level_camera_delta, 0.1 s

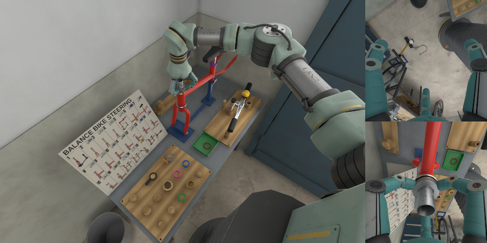R -29 576 564, 0 100 -1, 50 -1 -86, 39, tips 0 -28 132, 23 14 132, -23 13 132. L -306 304 -158, 0 100 0, 57 0 82, 142, tips 0 82 147, 71 -41 147, -71 -41 147. Base. Camera 897, -3 82 57, 100 3 0

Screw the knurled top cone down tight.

R501499503501569500485t500512494i481489488m519489487 L500500500500500500500 B500500500
